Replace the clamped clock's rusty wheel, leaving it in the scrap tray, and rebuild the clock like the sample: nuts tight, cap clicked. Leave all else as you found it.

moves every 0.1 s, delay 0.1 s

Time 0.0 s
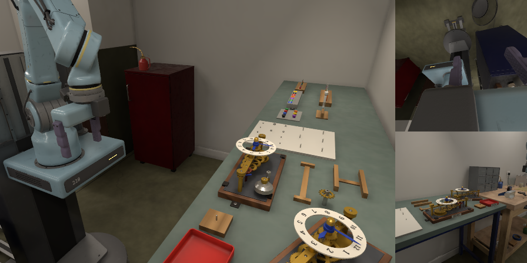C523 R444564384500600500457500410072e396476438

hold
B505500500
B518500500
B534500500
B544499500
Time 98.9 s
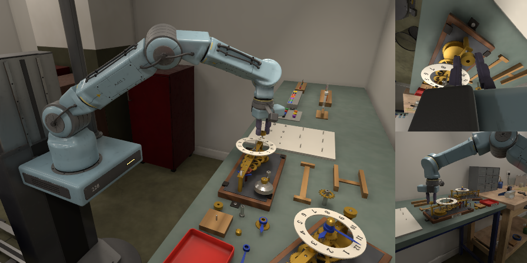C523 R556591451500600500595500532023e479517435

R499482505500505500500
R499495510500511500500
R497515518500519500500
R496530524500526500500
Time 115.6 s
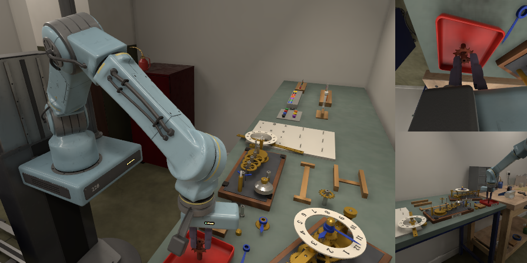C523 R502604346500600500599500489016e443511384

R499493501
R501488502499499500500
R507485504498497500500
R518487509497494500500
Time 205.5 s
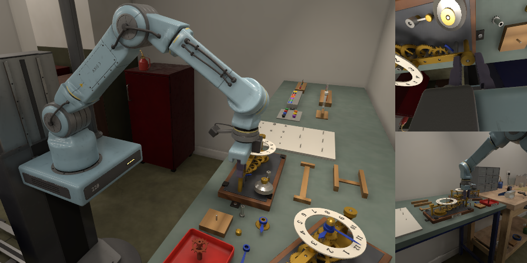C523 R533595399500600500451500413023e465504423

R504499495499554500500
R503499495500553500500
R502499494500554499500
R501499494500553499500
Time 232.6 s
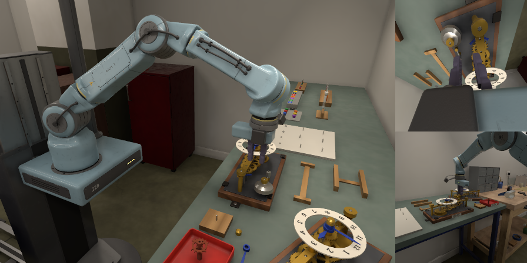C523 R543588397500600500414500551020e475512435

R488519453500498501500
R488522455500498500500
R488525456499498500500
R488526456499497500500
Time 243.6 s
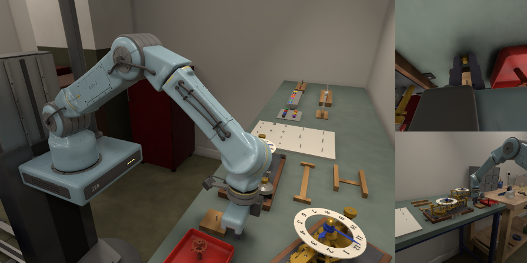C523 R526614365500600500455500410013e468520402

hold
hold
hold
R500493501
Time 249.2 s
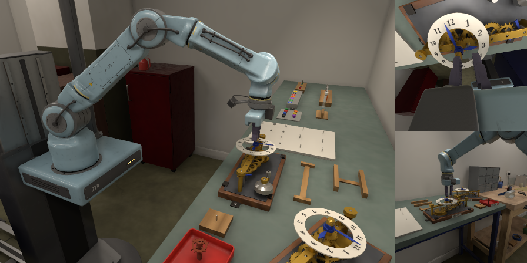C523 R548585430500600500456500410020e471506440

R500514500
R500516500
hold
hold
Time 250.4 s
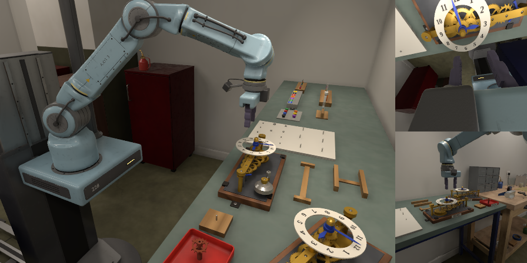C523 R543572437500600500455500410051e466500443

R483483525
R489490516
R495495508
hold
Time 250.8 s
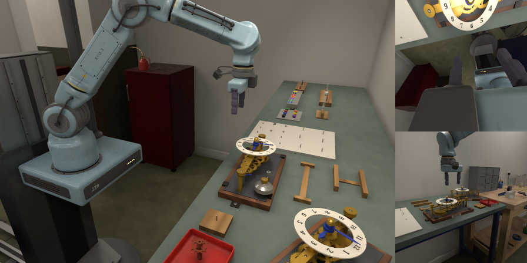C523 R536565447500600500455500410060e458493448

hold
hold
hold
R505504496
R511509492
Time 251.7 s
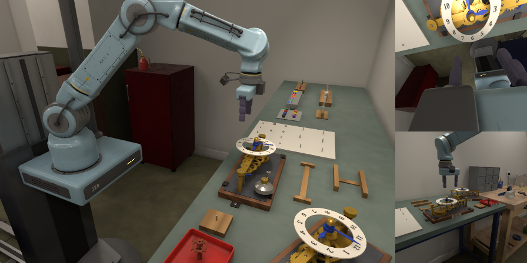C523 R544571441500600500456500410058e465499446

R530525478
R527524479
R520523486
R511521492
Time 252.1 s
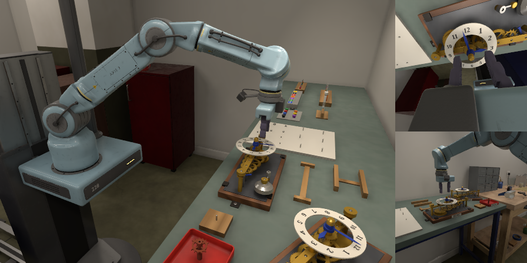C523 R557582432500600500455500410040e477514441

R504517497
R501514499
R500508500
hold
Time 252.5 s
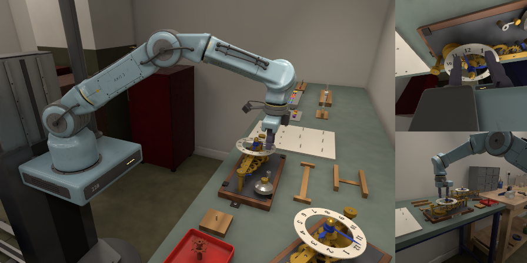C523 R560590430500600500455500411040e481519439

hold
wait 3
R499500498
R498500496
R498500495
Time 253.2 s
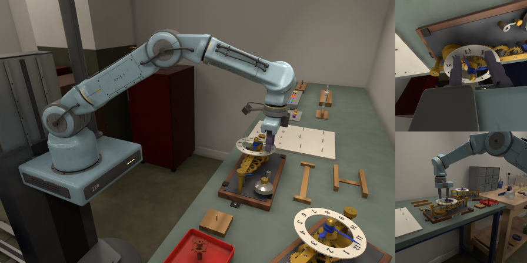C523 R559590429500600500455500411040e481519439

R498500496
R498500496
R498500497
R499500498
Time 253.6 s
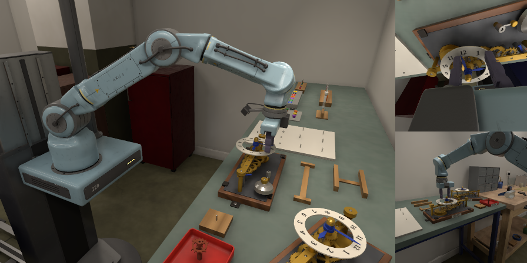C523 R558590428500600500455500410040e480518438

hold
hold
hold
hold
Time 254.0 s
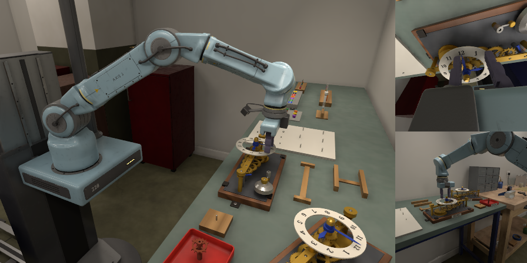C523 R558590427500600500455500411040e480518438

R501497502
R502493503
R501482503
R498472502
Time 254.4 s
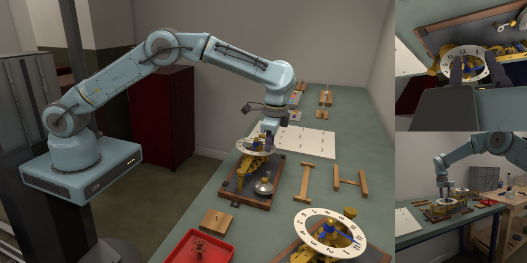C523 R559589428500600500455500411040e480518439

R491468507
R483470513500500500520
R474473519
R469475522
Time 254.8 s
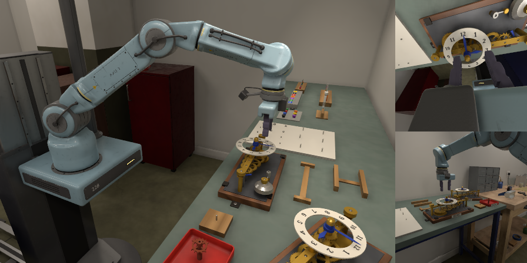C523 R555577431500600500455500411042e475511441

R468478523
R470480523
R477484517
R485490511
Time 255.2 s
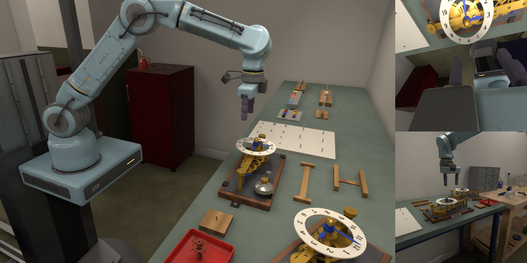C523 R541567441500600500455500411060e462497446

R493496505
hold
hold
hold
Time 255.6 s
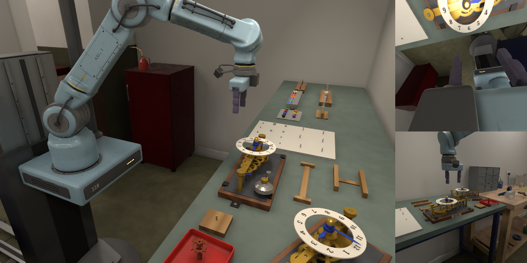C523 R537564444500600500455500410060e458493447

hold
hold
hold
hold
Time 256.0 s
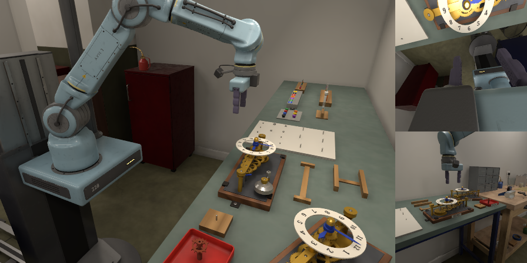C523 R537564444500600500455500410060e458493447

hold
hold
hold
hold
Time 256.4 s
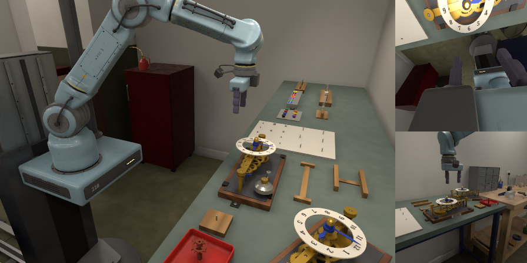C523 R537564444500600500455500410060e458494447

done
